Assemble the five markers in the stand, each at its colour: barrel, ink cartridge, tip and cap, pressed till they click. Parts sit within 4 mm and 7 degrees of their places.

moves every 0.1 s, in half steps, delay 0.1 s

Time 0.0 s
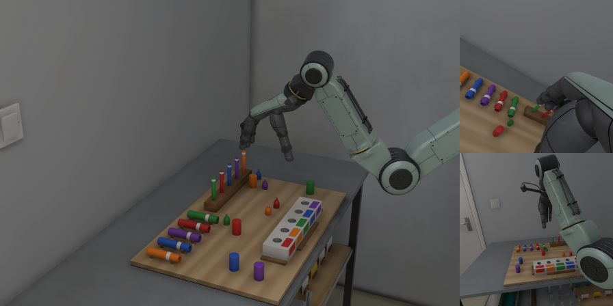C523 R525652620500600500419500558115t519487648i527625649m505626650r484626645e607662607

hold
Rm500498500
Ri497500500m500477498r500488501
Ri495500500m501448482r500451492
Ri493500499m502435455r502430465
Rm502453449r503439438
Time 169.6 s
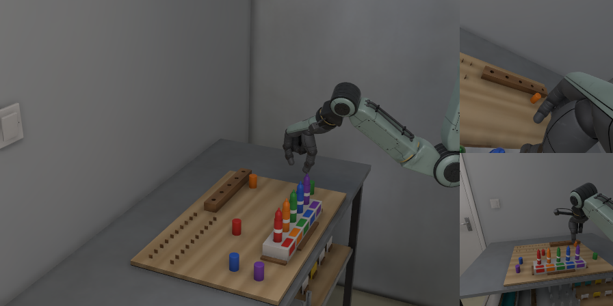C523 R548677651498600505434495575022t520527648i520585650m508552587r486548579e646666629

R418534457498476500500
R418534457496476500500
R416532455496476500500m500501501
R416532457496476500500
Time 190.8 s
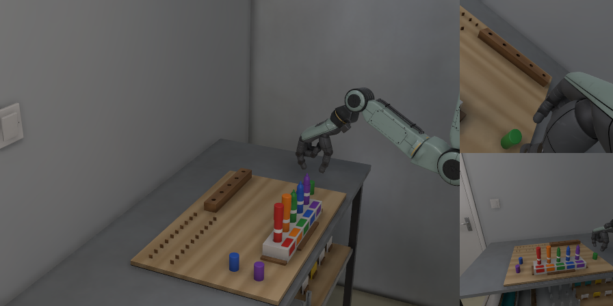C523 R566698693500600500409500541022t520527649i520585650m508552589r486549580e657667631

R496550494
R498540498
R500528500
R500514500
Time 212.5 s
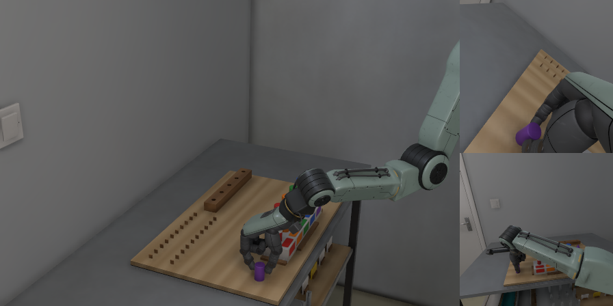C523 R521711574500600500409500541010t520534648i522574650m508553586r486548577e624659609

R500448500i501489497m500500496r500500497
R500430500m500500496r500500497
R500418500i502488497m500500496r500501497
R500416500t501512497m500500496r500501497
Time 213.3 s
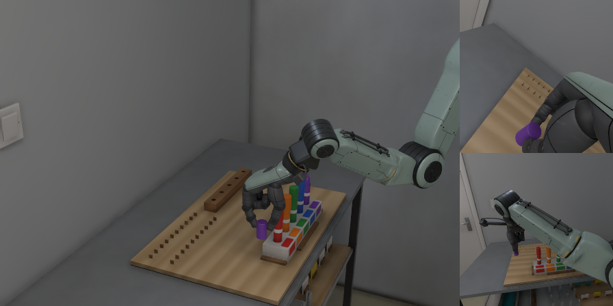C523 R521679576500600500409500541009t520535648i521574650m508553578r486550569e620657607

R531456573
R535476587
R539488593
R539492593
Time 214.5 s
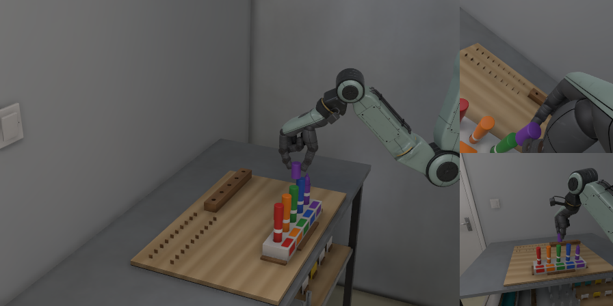C523 R547668634500600499409500541010t519535648i521574650m508554576r486551568e642666628

R537498591
R535506585
R528516565
R515528537
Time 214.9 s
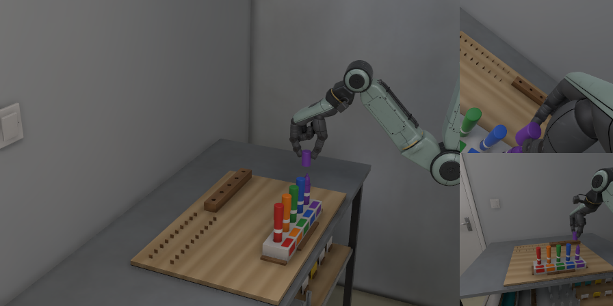C523 R556668653500600499409500541010t519535648i521574650m508554576r486551568e648666631

R506532514
R502524502
R500514500
hold
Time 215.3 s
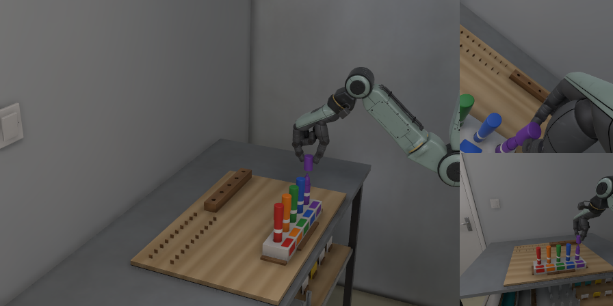C523 R557673656500600500409500541010t519535648i521574650m508554576r486551568e654667630

hold
hold
R496510502t502518495i502483494r500501500
R496522504t502521494i503479493
R498528502t503522493i504478492
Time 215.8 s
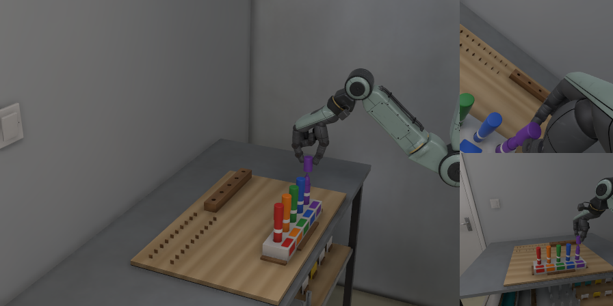C523 R557675656500600500409500541010t519535648i521574650m508554576r486551568e654667630

R500530500t503522493
R500534500
R500534500
R500524500
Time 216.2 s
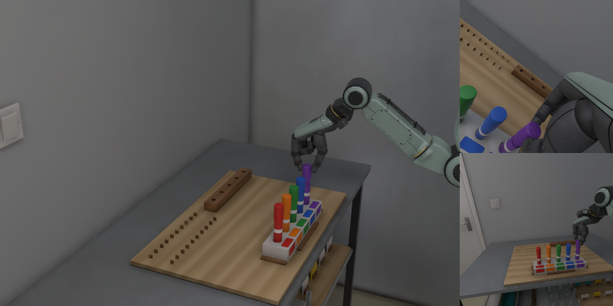C523 R557682657500600500409500541009t520536648i522573650m508554576r486552568e658667629

R502518500
R502514500
R502518500
R500516500
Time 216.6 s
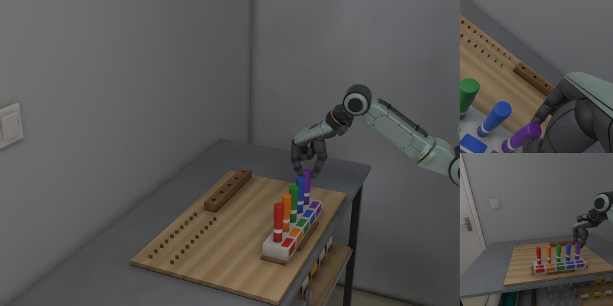C523 R557685657500600500409500541009t520536648i522573650m508554576r486552568e660667629

hold
R500506500
R500498500
R500492500
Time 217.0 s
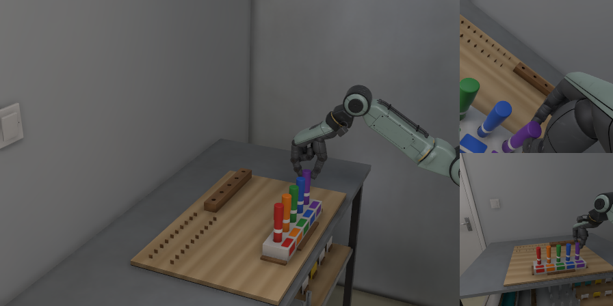C523 R557685657500600500409500541008t520536648i522573650m508554576r486552568e661667629

R500488500
hold
R502496500
hold
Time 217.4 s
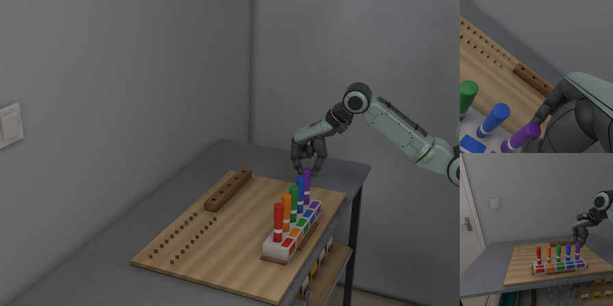C523 R557684657500600500409500541009t520536648i522573650m508554576r486552568e659667629

hold
R500504500t502517496i502484495
R500508500t501506499i501494499
Rt500499500i500501500
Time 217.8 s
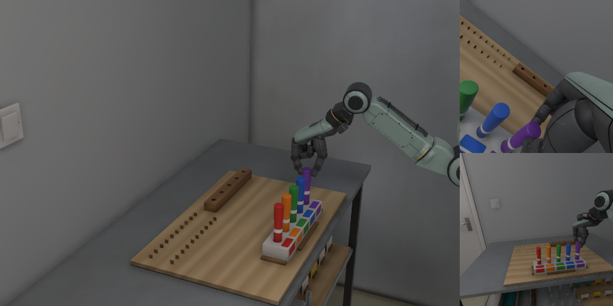C523 R557684657500600500409500541009t520536648i522573650m508554576r486552568e660667629

hold
Ri500500499
R500496500t500500499i500500499
R500480500t500498500i499502500
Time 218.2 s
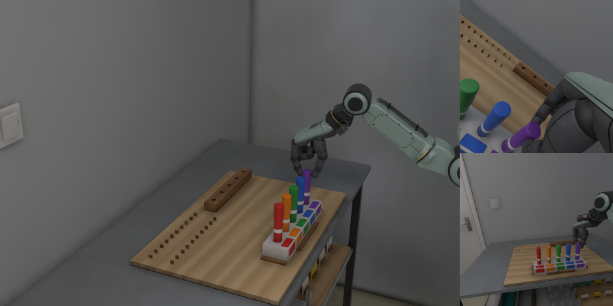C523 R557685657500600500409500541012t519534648i521575650m508554576r486552568e660667629

R500458500t500493500i499509500m500499503r500499503
R500436500t500493500i498509500m500500505r500499506
R498424500t500496500m500500506r500499506
R500432500m499500507r500499507
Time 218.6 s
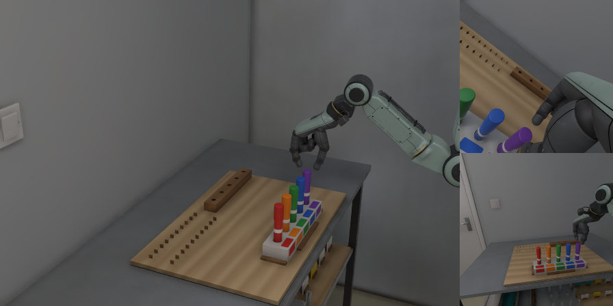C523 R557676657500600500409500541020t519528648i520582650m508553579r486551570e655667630

R500448500t500501500m499500505r500499506
R500466500i500499500r500498505
R500480500m500500503
R500490500i500499500
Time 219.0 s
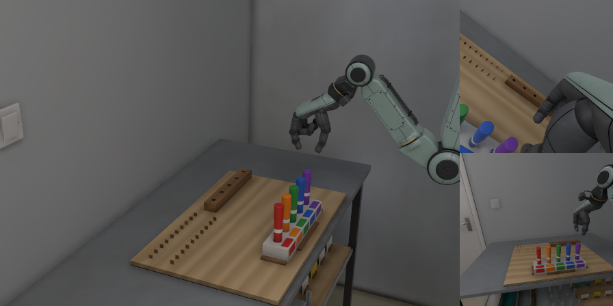C523 R557664657500600500409500541022t519528648i520585650m508553585r486549578e647666632

Rm500500503
Rm500500502
Rm500500502
hold
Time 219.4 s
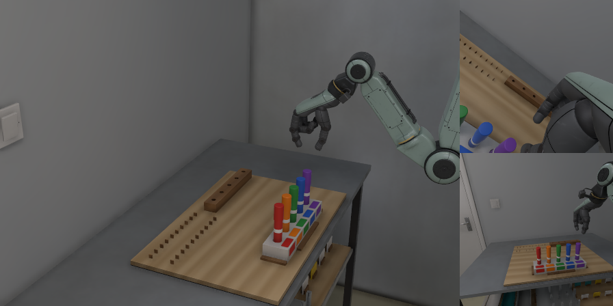C523 R557663657500600500409500541022t519528648i520585650m508553588r486548579e645666633

Rm500500501
hold
hold
hold
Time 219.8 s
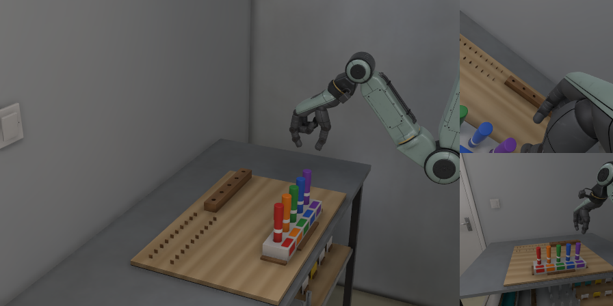C523 R557663657500600500409500541022t519528648i520585650m508553589r486548579e645666633

hold
hold
hold
hold
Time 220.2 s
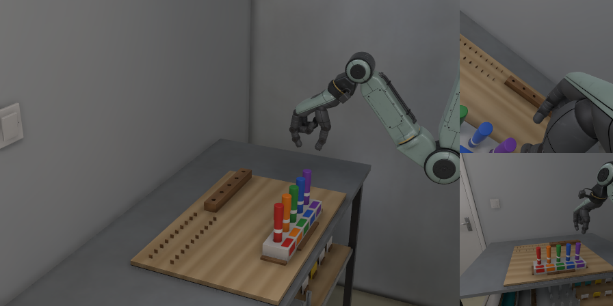C523 R557663657500600500409500541022t519528648i520585650m508553589r486548579e645666633

done
